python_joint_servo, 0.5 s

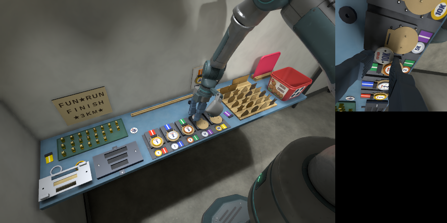R joints 15 58 102 33 33 -116, 532 -55 63, -6 33 -94, -94 29 16, 33. Torso joints 211. Base. Camera 195 440 733, 51 -46 -73, -67 -74 0
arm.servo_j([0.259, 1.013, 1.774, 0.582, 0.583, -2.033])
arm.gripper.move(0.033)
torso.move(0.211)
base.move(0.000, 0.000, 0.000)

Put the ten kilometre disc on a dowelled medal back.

arm.servo_j([0.455, 0.997, 1.897, 0.637, 0.476, -2.261])
arm.gripper.move(0.027)
